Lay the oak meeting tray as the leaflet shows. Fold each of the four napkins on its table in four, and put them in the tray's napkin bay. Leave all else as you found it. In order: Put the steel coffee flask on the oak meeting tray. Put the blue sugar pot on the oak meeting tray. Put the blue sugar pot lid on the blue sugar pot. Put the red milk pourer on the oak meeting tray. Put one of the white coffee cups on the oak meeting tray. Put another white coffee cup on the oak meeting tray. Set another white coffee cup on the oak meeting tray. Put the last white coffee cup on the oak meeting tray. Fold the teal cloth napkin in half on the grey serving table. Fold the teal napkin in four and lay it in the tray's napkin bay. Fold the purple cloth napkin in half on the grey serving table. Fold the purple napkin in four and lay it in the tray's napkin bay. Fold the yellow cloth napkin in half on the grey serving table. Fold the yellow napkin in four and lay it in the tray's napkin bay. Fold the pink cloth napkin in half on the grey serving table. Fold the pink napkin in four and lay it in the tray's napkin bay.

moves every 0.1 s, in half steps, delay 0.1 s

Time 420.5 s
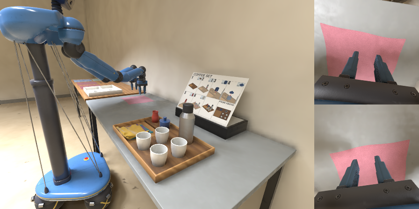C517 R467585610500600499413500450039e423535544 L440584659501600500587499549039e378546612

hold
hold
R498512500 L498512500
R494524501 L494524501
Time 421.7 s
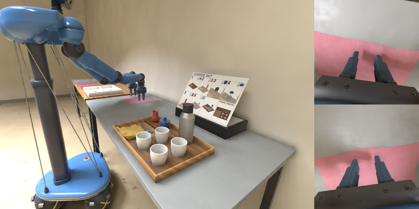C517 R465603611500600499414500449039e422535545 L436603659501600500586499550039e373551610

R500524498 L500522500
R500520500 L500518500
R500512500 L500512500
L500504500
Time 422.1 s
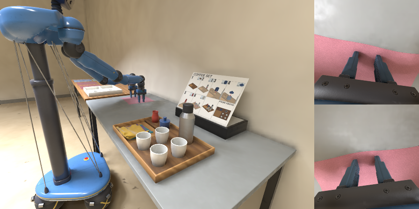C517 R465607611500600499414500449039e422534546 L436607659501600500586499550039e373551610

hold
hold
R500504500500498500490 L500502500500498500490
R500504500500498500490 L500504500500498500490
R500504498500500500490 L500504500500500500490
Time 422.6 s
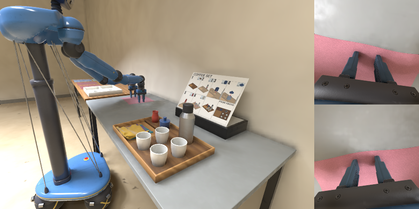C517 R465607611501600499414500449039e422534545 L436607659501600500586499551039e373551610

hold
R500504500500500500497 L500504500500500498497
hold
L500504500500500500500
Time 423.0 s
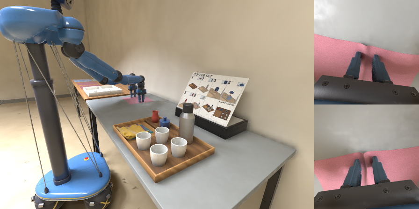C517 R465607611501600500414500449029e422534545 L436607659501600500586499551029e373551610

R500504500500500500496
hold
hold
R500504500498500500490 L502504500500500500490
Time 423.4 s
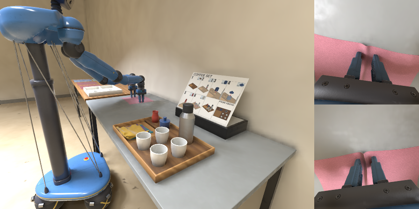C517 R465607611501600500414500449025e422534545 L436607659501600500586499551026e373551610

L502504500500500500490
R500504500500500500497 L500504502500500500497
hold
hold
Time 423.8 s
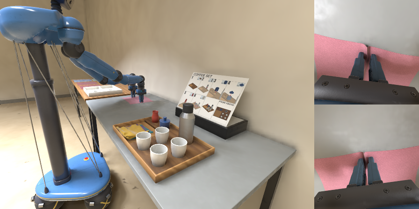C517 R465607611501600499414500449012e422534546 L436607659501600500586499551016e373551610

L500504500
hold
hold
R500504500500500500494 L500504500500500500493
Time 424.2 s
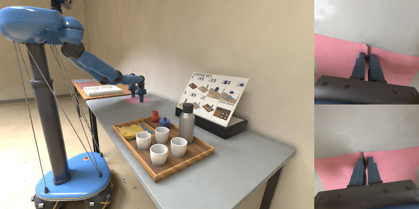C517 R465607611501600499414500448012e422534545 L436607659501600501586499551013e373551610

R500504500500500500494 L500504500500500500493
R500504500500500500494 L500504500500500500495
hold
R500504500500502500495
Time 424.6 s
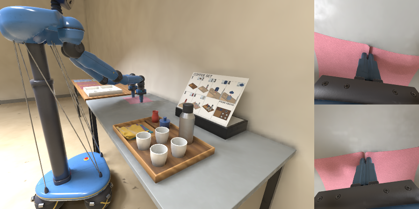C517 R465607612501600500414500448003e422534545 L436607659501600501586499551003e373551610

hold
R500504498498500500500
hold
hold
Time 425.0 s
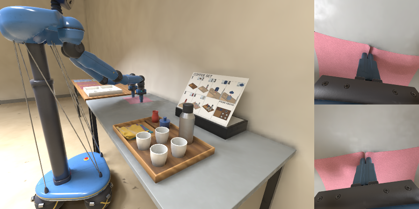C517 R465607611501600499414500449002e422534545 L436607659501600501586499551002e373551610

hold
R500502500 L500502500
R500494500e500490498 L500494500e498490500
R500480500e500478498 L500480500e498476500
R500466500e500466498 L500464500e500464500
R500456498e500464498 L500454500e500460502
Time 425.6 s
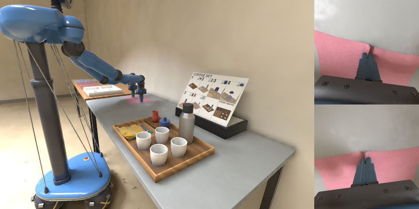C517 R465604612500600499414500449002e422530546 L437604659500600500586499551002e373547610

R500448498e499466496 L500450500e500460502
R500454498e500466498 L500454500e498462500
R500462500e500464498 L500460500e498462500
R500466500e500462500 L500466500e498462500
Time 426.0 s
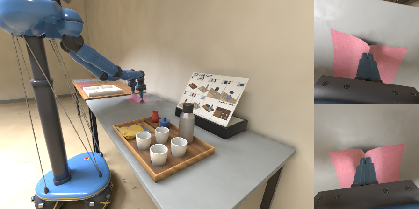C517 R465594611501600499414500449002e422524545 L437594659501600501586499551002e373540610

R500462500e500462500 L500464500e498462500
R498462500e500462498 L498462498e498462500
R498462498e500462498 L498460498e498462500
R500460498e500462498 L500460500e500460500
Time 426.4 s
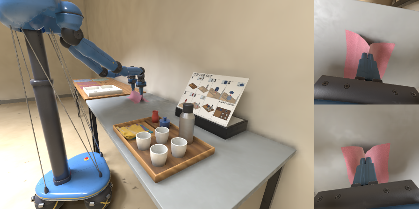C517 R465586612501600499414500449002e422515545 L437586659501600501586499551002e373532610

R500460500e500462500 L500462500e500460500
R500462500e500462500 L500462500e500462500
R500464500e500462500 L500464500e498462500
R500462500e500462500 L500460500e500462500
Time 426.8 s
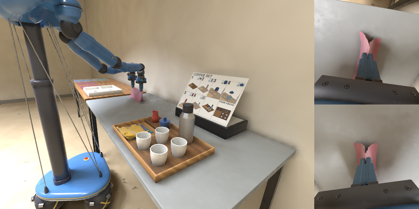C517 R465577611500600499414500449002e422505545 L437577660501600501586499551002e373521610

R500462500e500462500 L500462498e498462500
R500462500e500462498 L500462498e498462500
R500462498e500462498 L500464500e498462500
R500462500e500462498 L500462500e498460500
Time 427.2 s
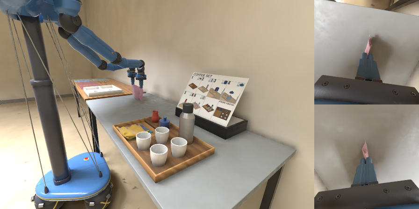C517 R465568611501600499414500449002e422496545 L437568659501600501586499551002e373513610

R500468500e500460500 L500468500e498462500
R498478500e500462502 L498478500e498466500
R498490500e500478500 L498490500e498482500
R500496500e500494498 L500496500
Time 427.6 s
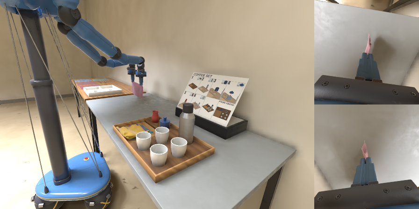C517 R464562611500600499414500449002e422489546 L436562660501600501586499551002e373506610

hold
hold
hold
hold
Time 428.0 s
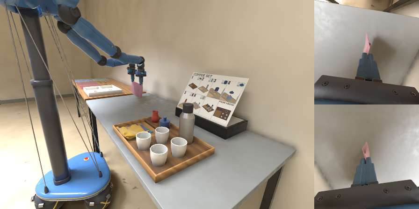C517 R465563611500600499414500449002e422489546 L437562660501600501586499551002e373506610

hold
hold
hold
hold
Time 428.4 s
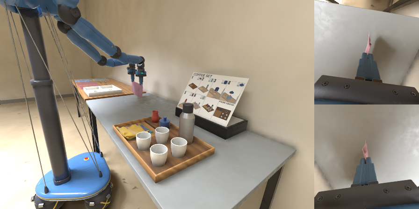C517 R465562611501600499414500449002e422489546 L437562660501600501586499551002e373506610

hold
hold
hold
hold
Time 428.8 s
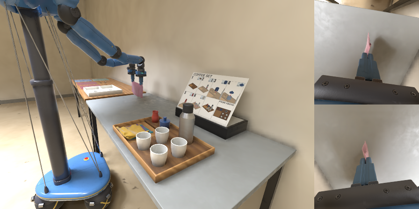C517 R465562611501600499414500449002e422489546 L437562660501600501586499551002e373506610

hold
hold
hold
hold
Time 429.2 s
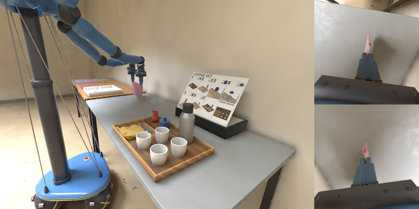C517 R465562611501600499414500449002e422489546 L437562660501600501586499551002e373506610

hold
hold
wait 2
R500500500502494500500 L491500494500496498500
R500502502502490500500 L479502488500490498500
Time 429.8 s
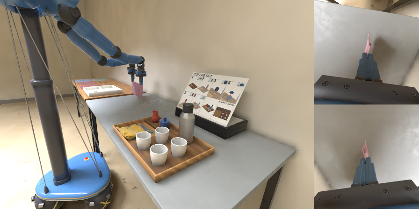C517 R465562611501600499414500448002e422489546 L436562659501600501586499551002e373506610

R498504502502484498500 L467504480502484498500
R497502503501478496500 L460504476502478498500
R493504504501472496500 L453506471502472498500
R493506506503470497500 L450506468503470497500
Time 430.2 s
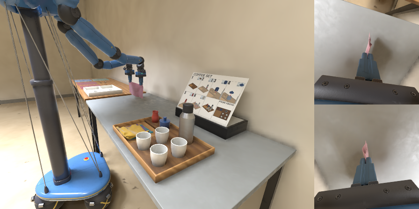C517 R464563612503600500423502437002e421490545 L429563655503600502578497563002e366513605

R493506506503468497500 L449508464503468497500
R491506508503468497500 L451508461503468497500
R490506510503468497500 L453508461503468497500
R488506511505468497500 L455506463503468497500
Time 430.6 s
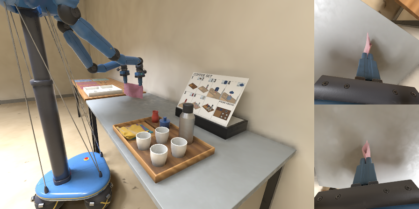C517 R462565614504600504440505420002e420493544 L418565647505600506560493580002e355523596

R486506511505468497500 L455506461502468498500
R484506514504468499500 L456508458502470498500
R483506514504468499500 L458508458504470499500
R483506514506470499500 L461508459504468499500
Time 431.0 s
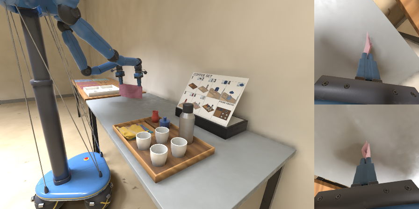C517 R459566617504600508462509408002e418495544 L408567638505599509539490591002e345528588

R481508514506470499500 L462508457504468499500
R479506517506468499500 L464506457504468499500
R475506516504468499500 L466506456504468499500
R475506516504468499500 L468506458504470499500
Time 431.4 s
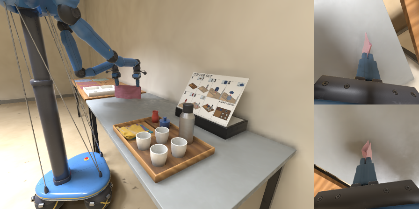C517 R454568621502599513488513402002e415497544 L399568627503599514512486598002e333532577

R477506515504472499500 L473506461504472499500
R478504513504476501500 L476506466504474501500
R482504510504482501500 L482504473502480502500
R487504505502488500500 L490504482500488500500
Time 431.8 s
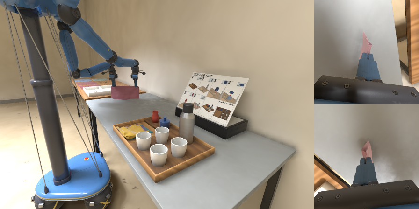C517 R449569624499599516507516402002e414497544 L394570620500598517493483598002e326533573

R494500501500492500500 L496502491500494500500
hold
hold
R500500500
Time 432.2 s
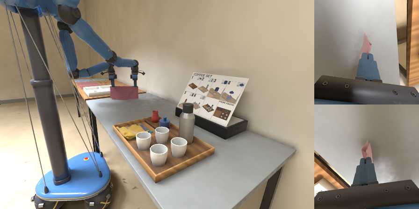C517 R449570624499599516510516402002e413497544 L393570619499598517491483598002e325533572

hold
hold
hold
hold
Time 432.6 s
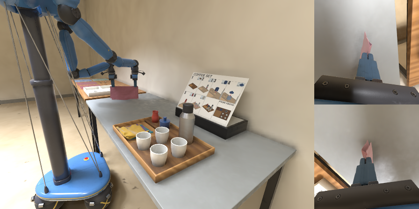C517 R449570624499599516510516402002e414497544 L393570619499598517491483598002e325533572

L500500498
hold
hold
hold
hold
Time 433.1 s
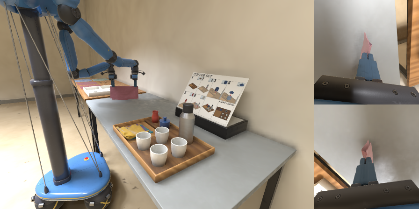C517 R449570624499599516510516402002e414497544 L393570619499598517491483598002e325533572

hold
R501506494 L501506494
R501514487 L500514490
R503524483 L501522484
R502528479502500500500 L504528479
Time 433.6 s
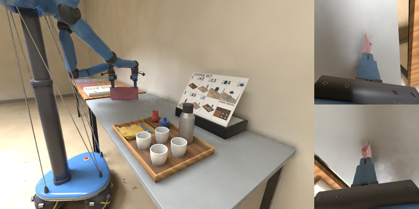C517 R449573622499599516510516402002e413499543 L393573616499598517491483598002e324533571

R502528471504500499500 L502528471504500499500
R504526462506500501500 L503526465506500501500
R505522458509500502500 L503524458508500500500
R505522456510500500500 L505522456510500500500
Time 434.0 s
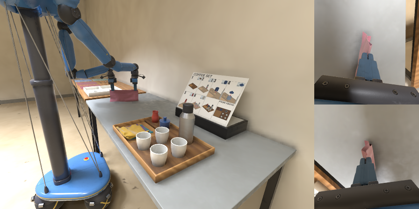C517 R450578615498598520510520402002e412506536 L394578610499598521491479597002e321533570

R503524456510500500500 L503524456510500500500
R503526458511500502500 L503526458511500502500
R504528462513500501500 L504530462511500502500
R502532463513500501500 L504532462510500500500
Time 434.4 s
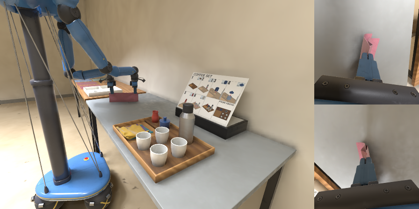C517 R451584605498596529510529405002e408518522 L395585600498595530491470595002e317533570

R504534462513500501500 L504532462510500500500
R505532464513500501500 L503532465513500501500
R505532464513500501500 L503532465513500501500
R503532465512500499500 L503532465511500502500
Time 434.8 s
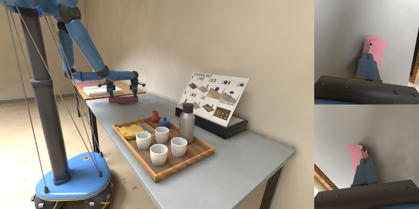C517 R451591598497593537509537408002e406522514 L396592593497592538491462592002e317533570

R503530465510500500500 L503530465510500500500
R503528467511500502500 L503528467510500500500
R502524473509500502500 L504524472508500500500
R503520475506500501500 L503520477506500501500
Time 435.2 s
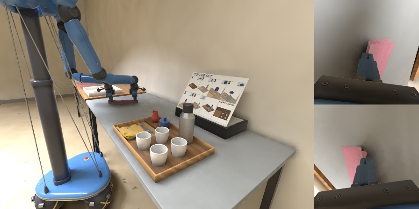C517 R452597590496590544509545411002e403526506 L396598585497589546492454589002e320533571

R503518477506500499500 L501518477504500501500
R503518477506500499500 L501516477504498501500
R502514479504500501500 L502514479
R501512484 L501512484502500500500
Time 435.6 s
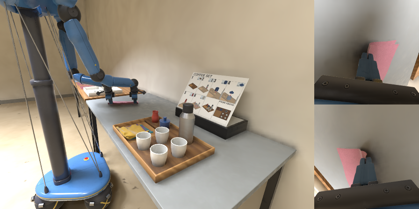C517 R453602585496588548509548413002e402527502 L397602580496587549491451587002e323533570

R500506492502500500500
hold
L500500500
hold
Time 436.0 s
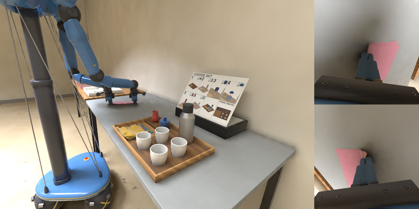C517 R453603583496587549509549413002e401528501 L397603579496587549491450586002e324533570

hold
hold
R500500500500500500520 L500498500502500500520
hold
hold
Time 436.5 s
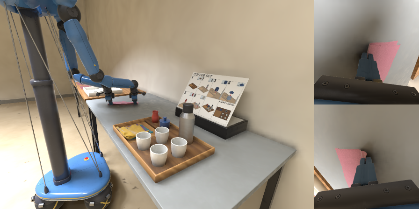C517 R453603584496587549509549413006e401528501 L397603579497586550491450586008e324533570

hold
hold
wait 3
R500494492 L500494492
R501486484 L503488483
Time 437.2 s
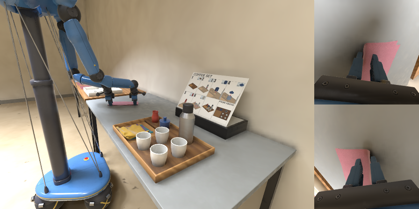C517 R453603583496587549509549413022e401528500 L397603579497586550491450586022e324533570

R502480473 L503480475
R503474469500500500503 L502474471498502500503
R502470469496506501500 L502470479496506501500
R498466474492512500507 L503466497494512501507
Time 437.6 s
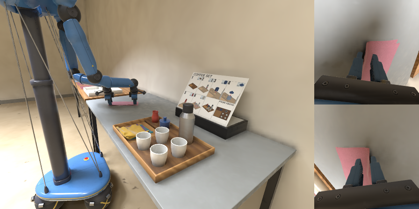C517 R453599578496587549509549413022e398529496 L398599574497587550492450586022e325533570

R495464485487520499500 L505464522488520501500
R491464496484526499505 L503464542484524499512
R487464499482528502500 L503464551482528500500
R487464499482528502503 L507464550482530502503
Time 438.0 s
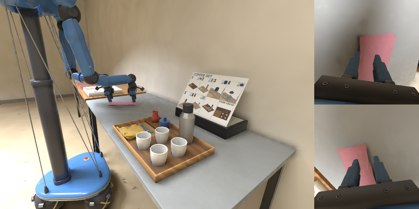C517 R452591574503591541496541409034e394531494 L399591577503591542504458591034e319533571

R487468499482530504500 L510468547484530503500
R487474497484530503500 L512474545487530505500
R485480495486530503500 L513480542489530504500
R483486496489530504503 L515484540491532504503
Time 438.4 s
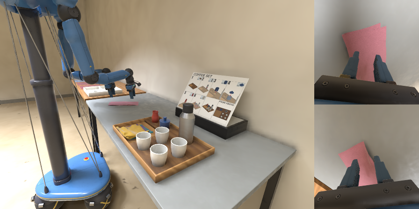C517 R449583574509596526472528408037e393530496 L401584589509596527529472592037e316533570

R481490496491532504500 L516488537493532504500
R478492494491532504500 L518492535493532504500
R478496494493532506500 L517496533493532504500
R478498494495534505500 L519498531495534505500
